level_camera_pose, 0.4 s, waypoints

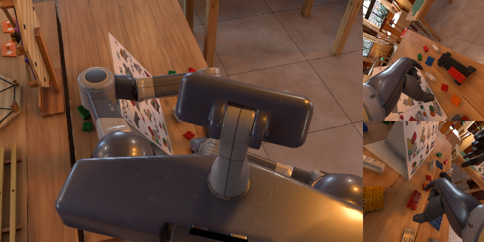R 51 1074 715, 1 100 -1, -27 1 96, 54, tips 15 0 125, 15 94 125, 6 43 75, -10 40 66, -22 39 60. L 52 950 875, -17 98 0, 0 0 -100, 55, tips 15 1 124, 15 -94 125, 6 -43 74, -10 -42 65, -22 -39 59. Base. Camera 1129, 0 77 64, 100 0 0
R513768429501600499473501596054t500500500i500500500m500500500r500500500l500500500 L513737469483598500500500400055t500500500i500500500m500500500r500500500l500500500 B500500500

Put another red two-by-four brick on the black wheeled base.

R510772430500600500472500596054i499500500r499500500 L498718467490599501481499402055m500500499r500502501l500500501
